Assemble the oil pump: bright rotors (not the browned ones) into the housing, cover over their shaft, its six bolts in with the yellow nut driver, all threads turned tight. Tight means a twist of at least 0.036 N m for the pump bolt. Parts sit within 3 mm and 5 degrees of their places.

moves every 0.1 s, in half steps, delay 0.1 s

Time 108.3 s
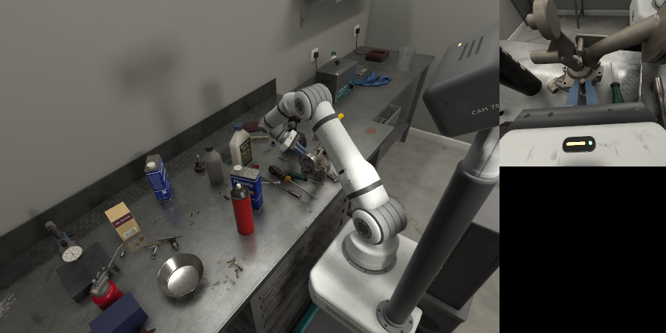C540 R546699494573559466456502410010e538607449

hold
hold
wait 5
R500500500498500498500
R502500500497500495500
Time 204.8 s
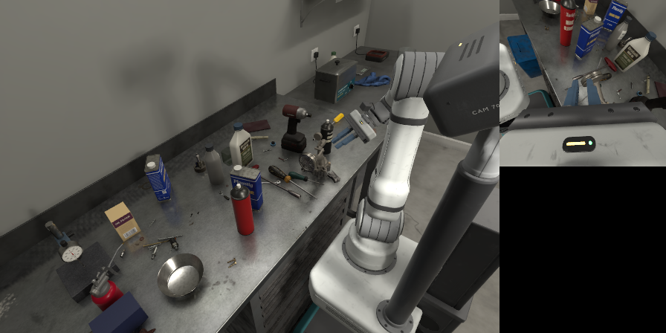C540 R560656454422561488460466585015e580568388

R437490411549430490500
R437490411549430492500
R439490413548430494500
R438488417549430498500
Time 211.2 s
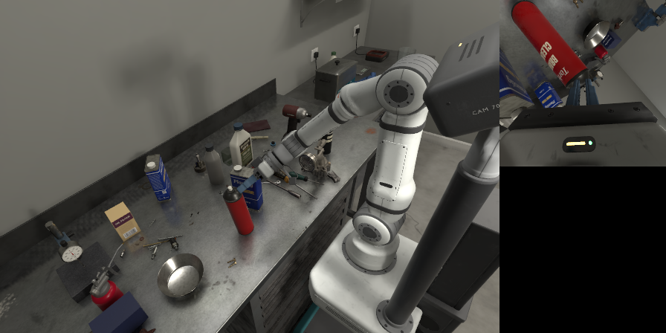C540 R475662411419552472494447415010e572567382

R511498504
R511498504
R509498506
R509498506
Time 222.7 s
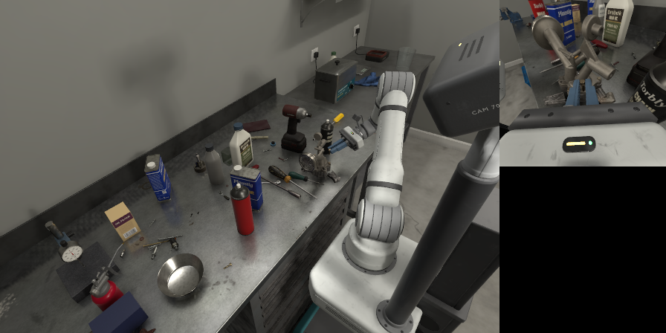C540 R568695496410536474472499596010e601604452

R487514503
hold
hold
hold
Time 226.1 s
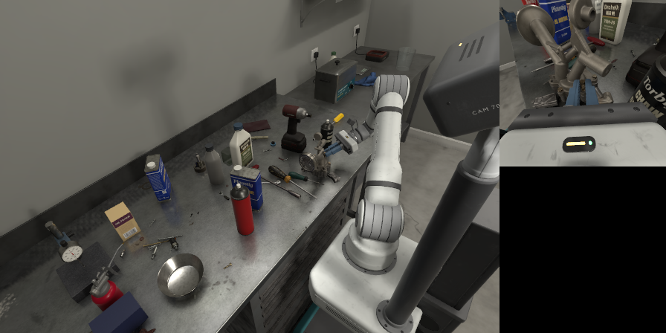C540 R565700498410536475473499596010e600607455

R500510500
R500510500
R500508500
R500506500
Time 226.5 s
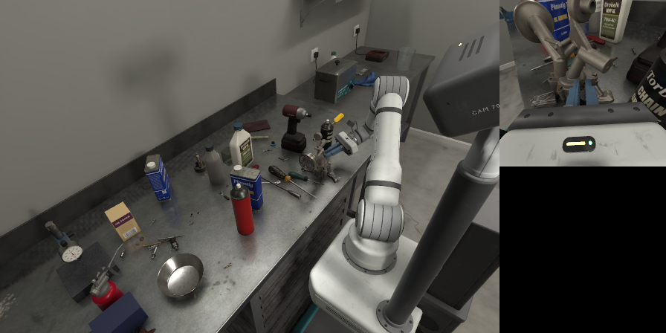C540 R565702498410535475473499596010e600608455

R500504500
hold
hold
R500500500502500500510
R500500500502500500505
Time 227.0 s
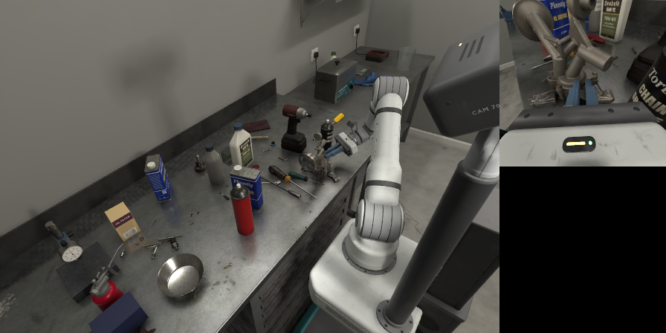C540 R565702498410535475473499596010e600609456

R500500500500500500500
hold
hold
hold
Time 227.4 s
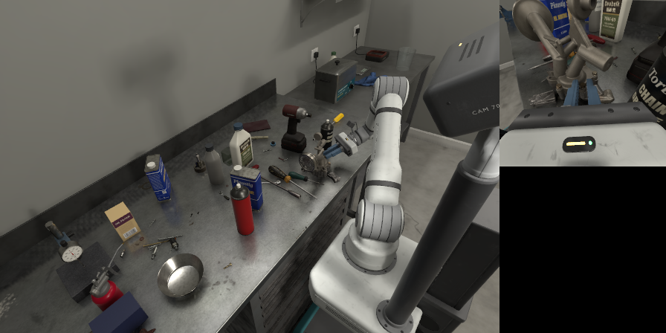C540 R565702498410535475473499596015e600609456

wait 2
R504494501
R510488502
R520474504
R525458505500500500504
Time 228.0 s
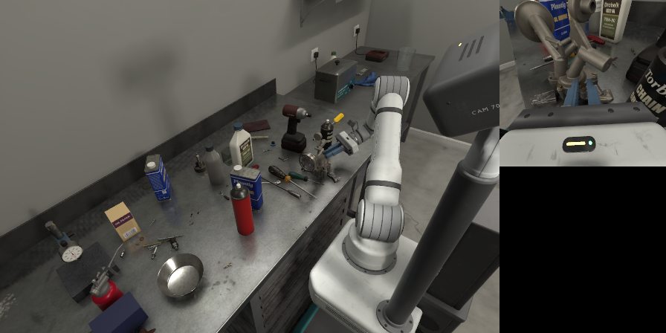C540 R566701498410536475473499596015e600608455

R525434505
R518414502502498498500
R507392497504496499500
R500378492504496499500
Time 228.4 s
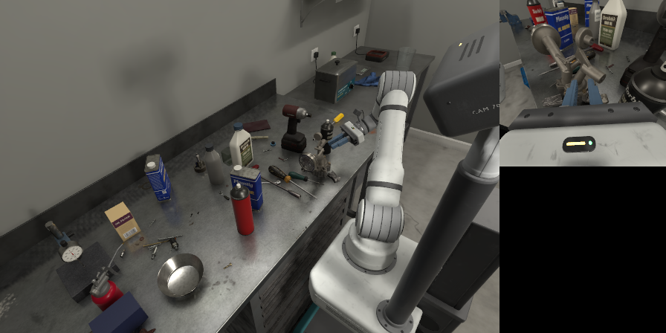C540 R570687499410536475472498596019e601603450

R494370491502496498500
R490368488502494498500
R483376482506490499500
R476390470512484502500
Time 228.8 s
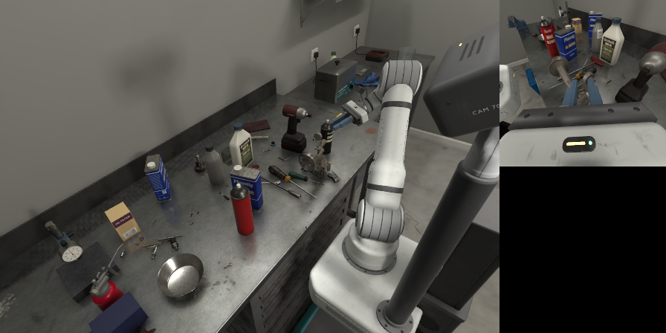C540 R569661497412538473469496595019e596590439

R461418451521474508500
R445444433528464512500
R428472413536454514500
R419490401541446517500
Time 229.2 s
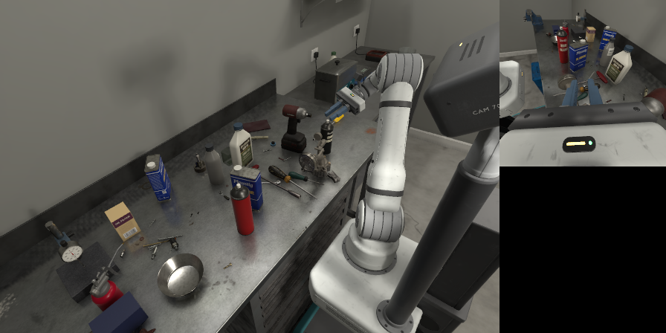C540 R560645486416539462452479585019e590582428

R416500394545442518500
R416502394545440520500
R416504394547440518500
R416506394547440518500
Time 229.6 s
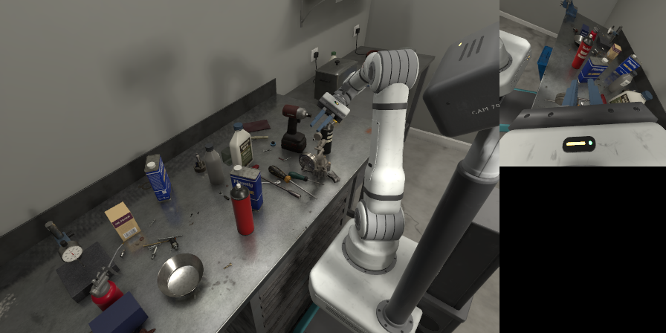C540 R541645463432546442427447544019e577574414

R416504396547442518500
R418504397545442520500
R417506399545442518500
R417506401545442518500
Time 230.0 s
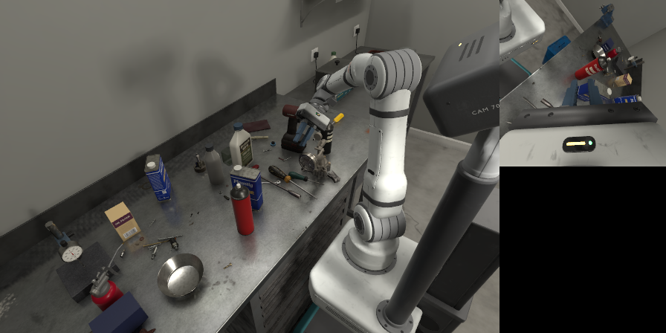C540 R523646442451559436427432493019e571569399

R414506402547442518500
R414504404547442520500
R414506404547442520500
R414506406547442520500
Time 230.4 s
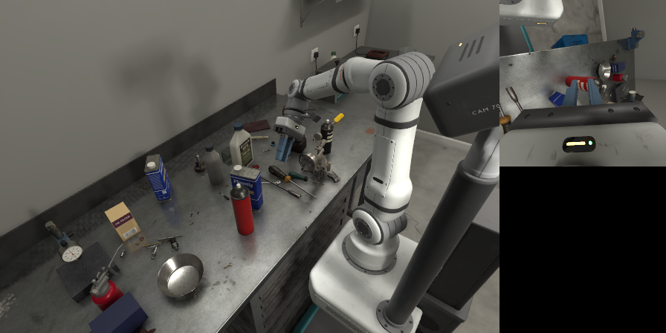C540 R508647425467573440445433450019e571568388

R412504406547442520500
R409504407547442520500
R409504407545442520500
R407504409545442520500
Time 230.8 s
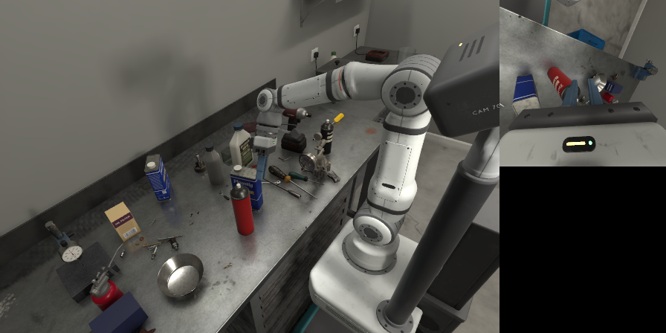C540 R490648406479587455481451415019e574567380

R407502409547442520500
R408506411545444520500
R417520419539450519500
R429542432532458515500
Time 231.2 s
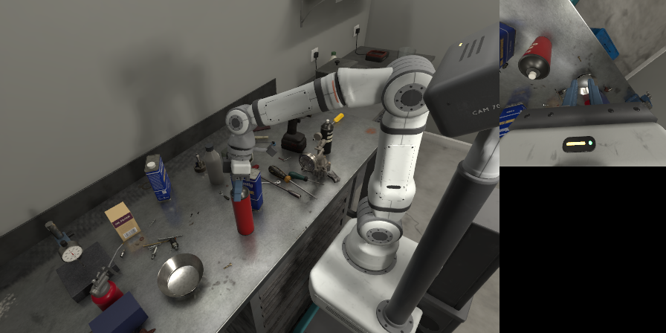C540 R473649388482595476522480404019e571567379

R447572452522468511500
R464596468514478509500
R477618481507486506500
R486630489505492505500
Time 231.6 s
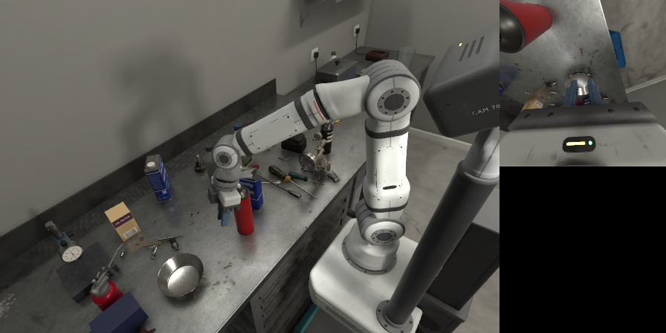C540 R463665379479597486543496410019e561568379

R490636492503494505500
R491634492501494504500
R493624492502494502500
R493612494502496502500
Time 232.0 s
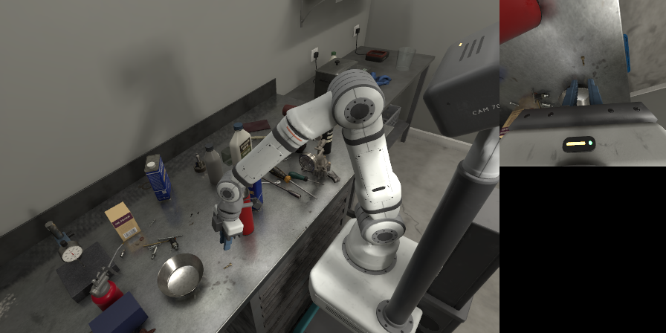C540 R461692377478597487547499412019e546572380

R497590495502496502500
R498568498
R500542500
R500522500
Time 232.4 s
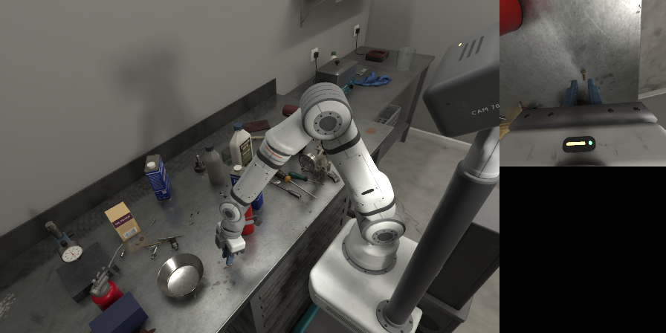C540 R460709376477597487549500413019e532578380

R500508500
hold
hold
hold
hold
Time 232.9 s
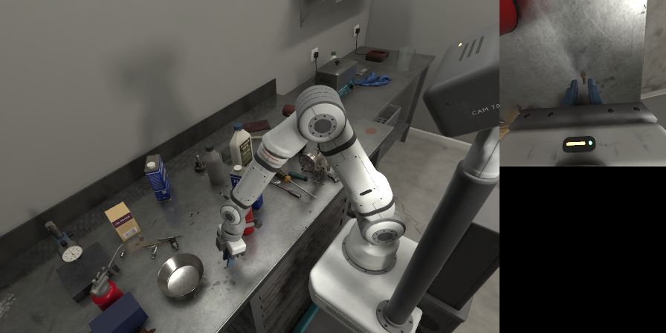C540 R460711376477596487549500413019e529579380

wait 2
R500506500
R502512498
R504518499500498500500
R502520498
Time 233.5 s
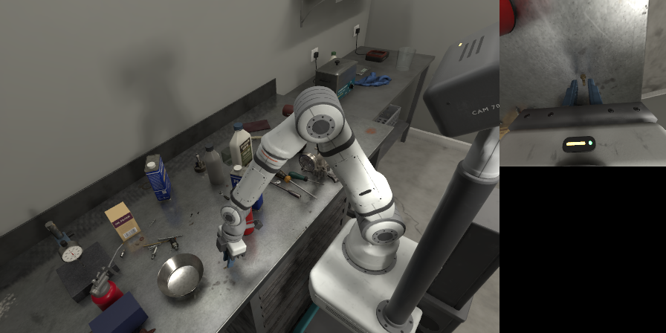C540 R460712376477597487549500413019e528579380

R502518498
R500512500
R500506500
hold
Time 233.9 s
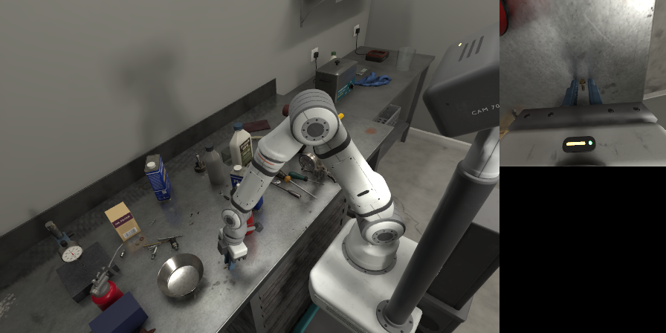C540 R461716376477596487550500413019e526581380

hold
R500498500500500500481
hold
hold
hold
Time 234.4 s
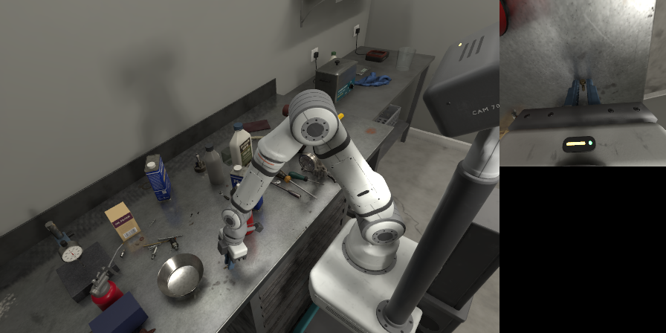C540 R461716376477596487550500413011e526581380

hold
hold
R500492500
R502480498
R511460494498504498500
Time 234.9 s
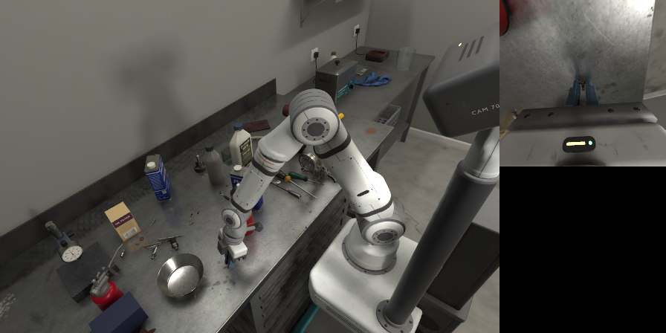C540 R461715376477596487550500413010e526581380

R522440490497510495500
R538414484495516495500
R552398476493522494500
R564388469491526492500
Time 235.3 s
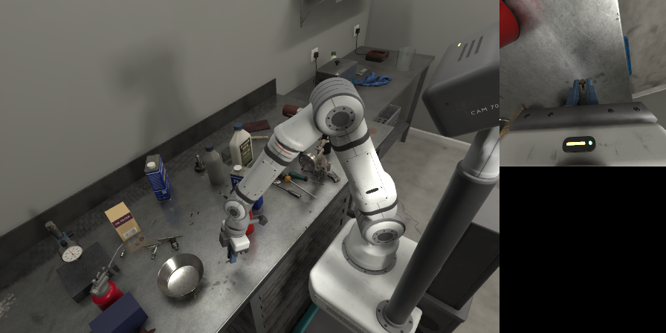C540 R466701373478597487543497410010e537575379

R568384467490530490500
R571382466488530489500
R571382466488530489500
R571382466488530489500
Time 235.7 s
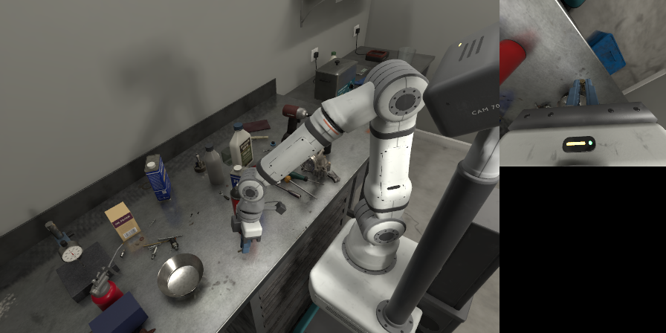C540 R479678367481597484523489403010e564568378

R570386468488532489500
R571398482486536487500
R571416501485542485500
R569444531481552482500
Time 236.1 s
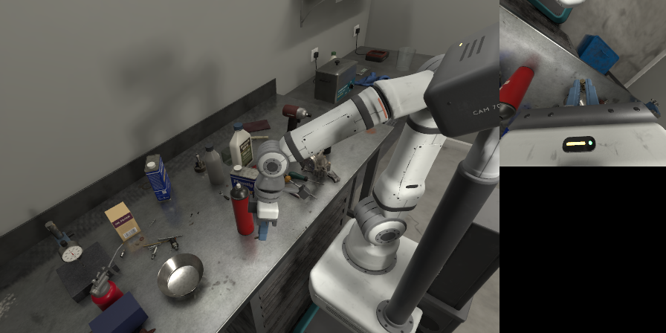C540 R494656362484597480498479402010e589568379

R568472557478560479500
R565496577476564477500
R561508589474566478500
R557514590474566480500
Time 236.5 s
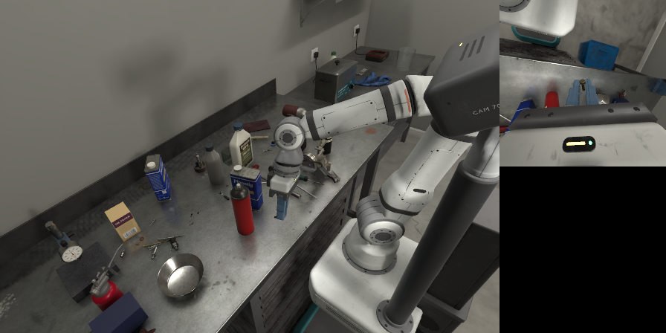C540 R508651374487595471456468416010e603571374

R555514589475564482500
R551514587475562484500
R550514584474560486500
R548514584473560490500
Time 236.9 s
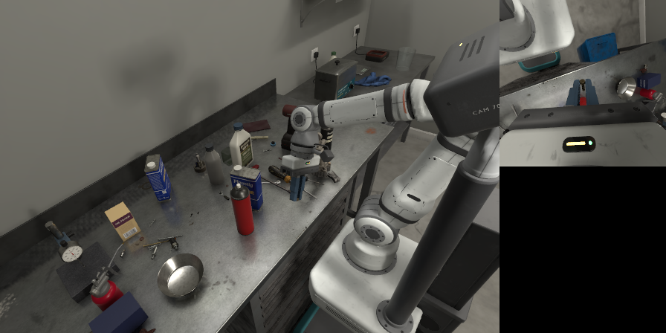C540 R519653391481590460422462450010e601572361

R549514586471562492500
R550514592471564494500
R551514597469566493500
R554514603468568497500
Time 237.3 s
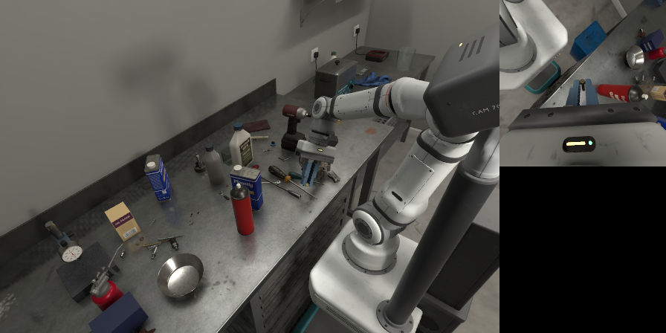C540 R529656408467582454408460496010e587570358

R555512608465572501500
R557514614465576503500
R559514617464578507500
R560514621463578511500
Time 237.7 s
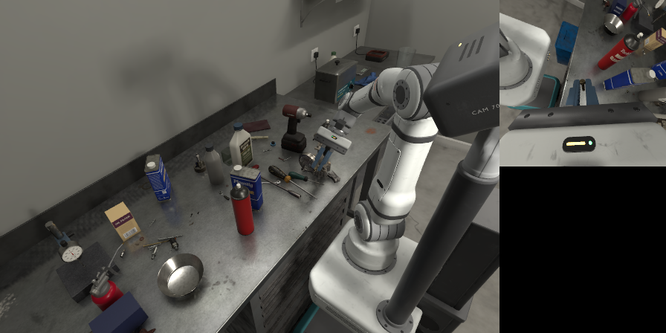C540 R541658429443570457420466550010e577567373

R562514624465578513500
R563516626466578515500
R563516628469580520500
R565514628471580522500
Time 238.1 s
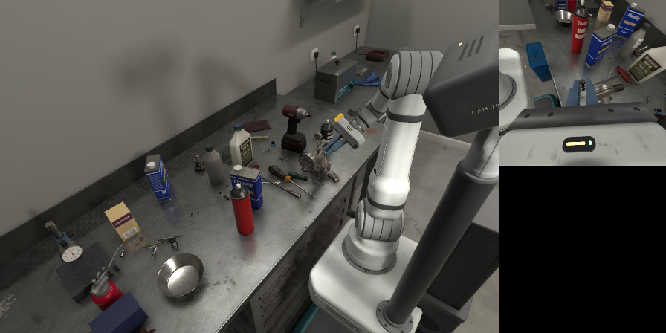C540 R554661453419555479462477590010e580568394

R564518624475576523500
R555534608479568522500
R542556582484556519500
R521586547489538512500
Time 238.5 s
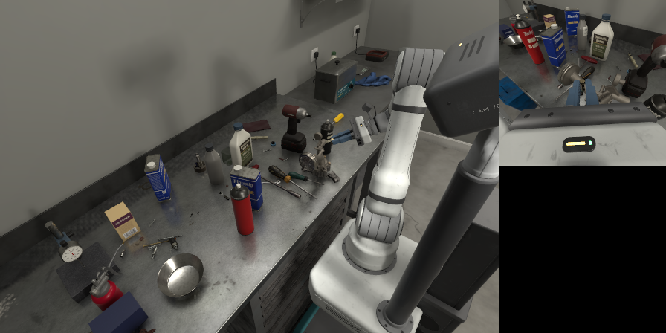C540 R565666475410540514511492599010e590573408

R502608519494522507500
R486616499
R480610490
R480586490
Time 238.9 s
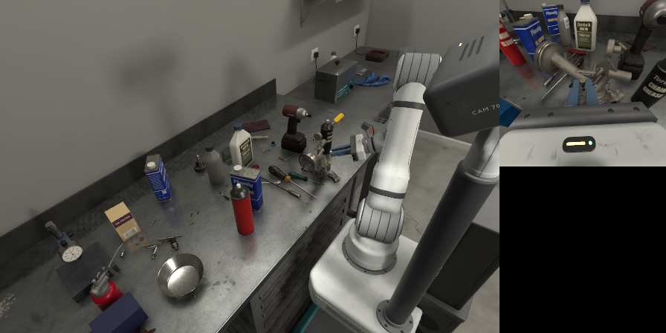C540 R565687479410536524525497597010e599581424

R481560494
R486532499
R490516500
hold
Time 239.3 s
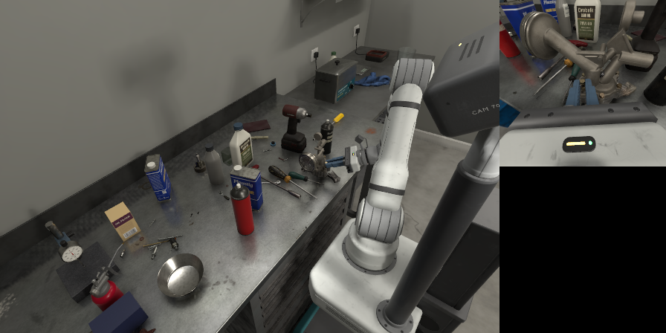C540 R562698478410537524525496597010e601588434

hold
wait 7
R500502500498500500500
R500504498496500501500
R501504496
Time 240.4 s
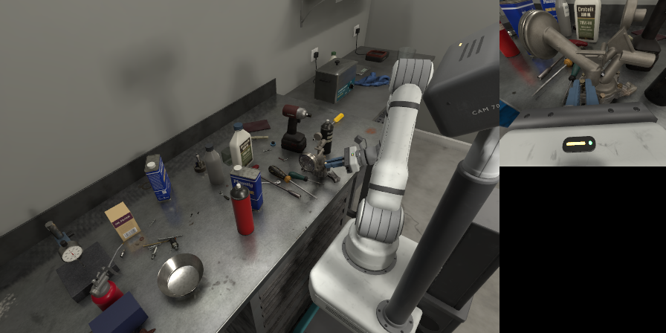C540 R562698478410537524525497597010e601588435

hold
R500504498
R500508500
R500512500
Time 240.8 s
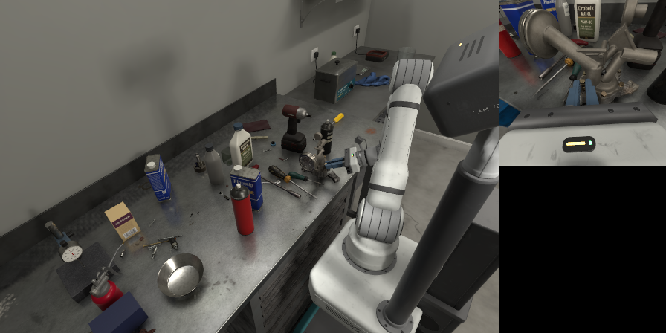C540 R562699477410537524525498597010e602589435

R500512500
R500500500
hold
hold
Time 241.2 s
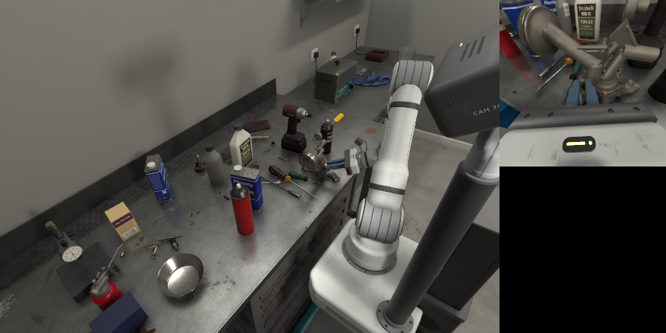C540 R562699477410536524525498597010e602589435

hold
hold
hold
hold
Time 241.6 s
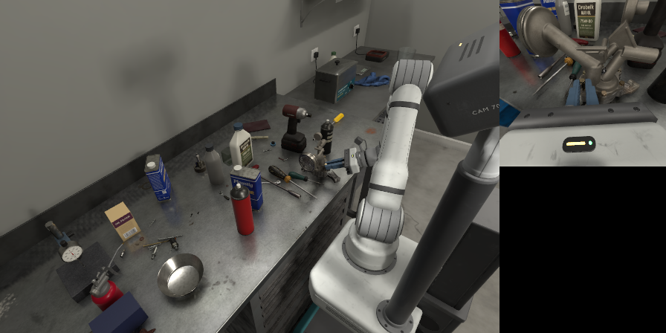C540 R562699477410537524525498597010e602589435

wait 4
R500500500498500500500
R500500500495500503500
R500500500495500505500
R502500502493500505500
R502500502493500505500
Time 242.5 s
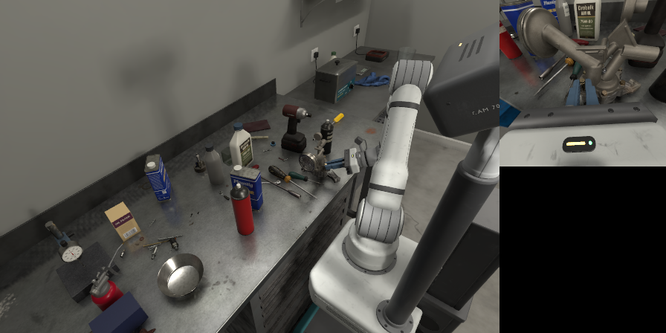C540 R562700477410536523525501597010e602590436

hold
hold
hold
R500500498
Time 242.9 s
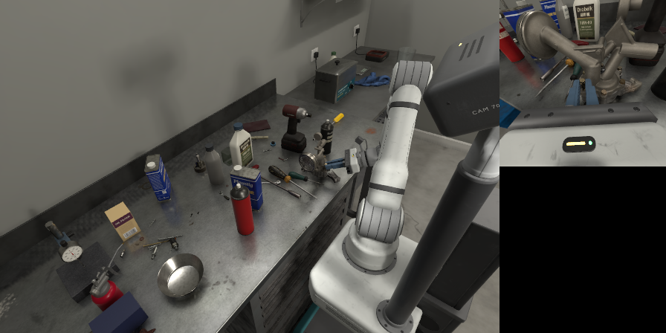C540 R562700477409535522525505597010e603591437

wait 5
R500502500
R500506500
R500510500
R500500500
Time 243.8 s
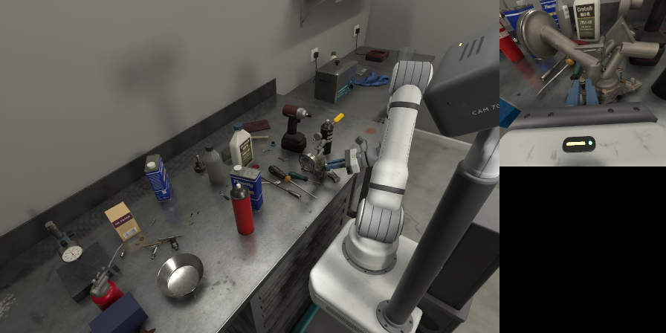C540 R562700477409534522525504597010e603591437

hold
hold
hold
hold
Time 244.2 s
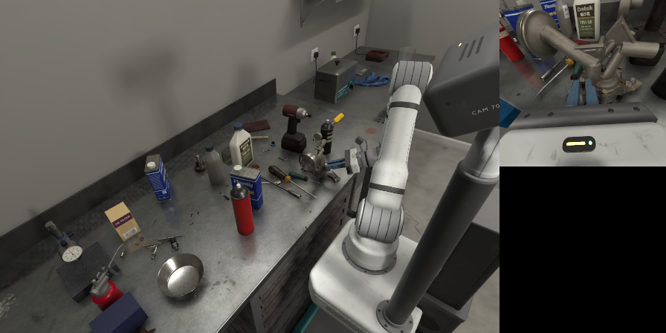C540 R562700477409535522525505597010e603591437

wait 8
R500502500
hold
hold
hold
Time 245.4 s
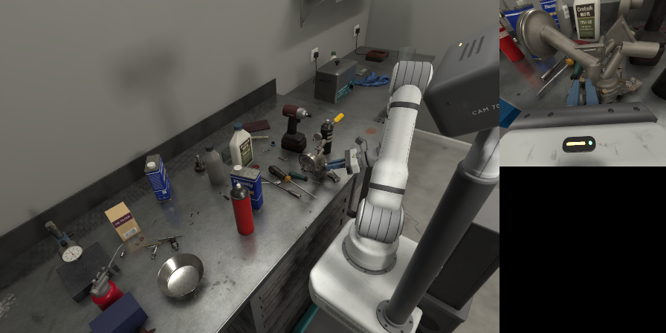C540 R562700477409535522525505597010e603591437

hold
R500500500
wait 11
R498500500
hold
hold
hold
hold
R500500502
hold
hold
hold
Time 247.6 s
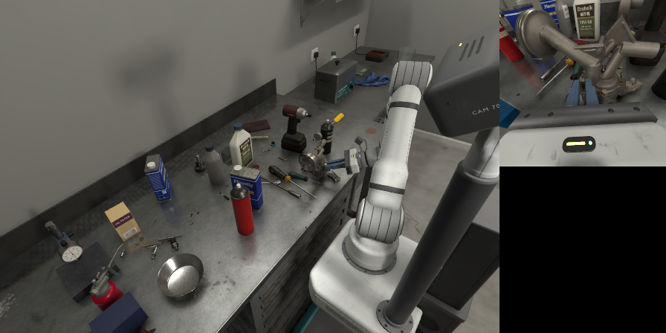C540 R562700477409535522525505597010e603591437

hold
hold
R500502500
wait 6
R500502498
R500506498
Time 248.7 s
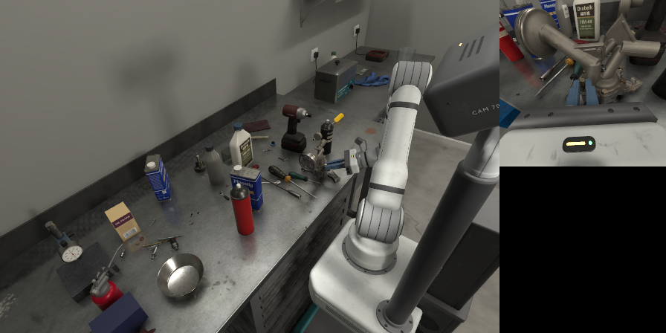C540 R562700477409535522525505597010e603591438

R500508498
R500510500
R500508500
hold
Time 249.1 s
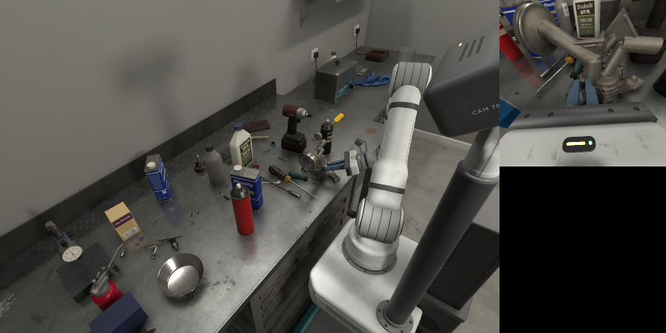C540 R562702477409535522525505597010e603592439

R500500500
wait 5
R500500500500500500510
R500500500500500500504
hold
hold
hold
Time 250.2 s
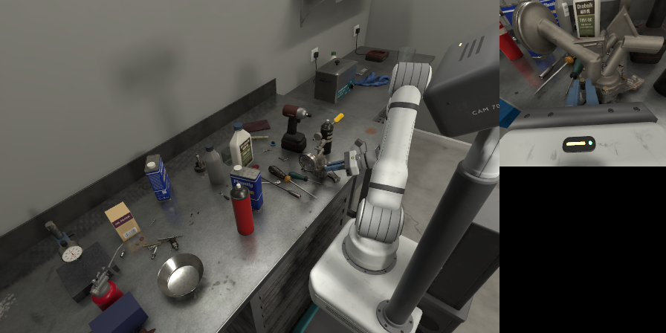C540 R562702477409535522525505597011e604593439

hold
hold
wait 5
R502500500
R506500499
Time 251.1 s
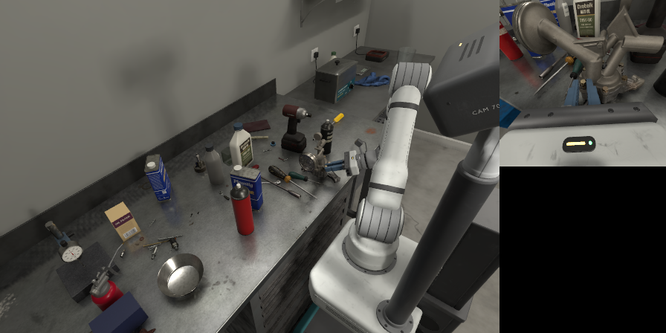C540 R562702477409535522525505597014e604593439

R508498500
R508498500
hold
hold
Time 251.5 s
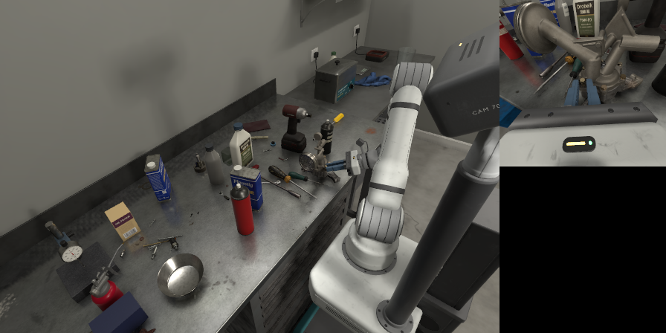C540 R563702477409535522525505597014e604592438

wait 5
R504500499
R507500497
R509500498
R506500499
R504500499
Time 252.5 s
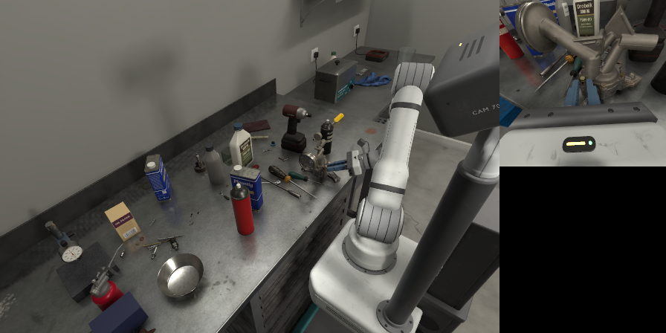C540 R564702477409535522525505597014e605593438

hold
hold
R500500500500500500486
hold
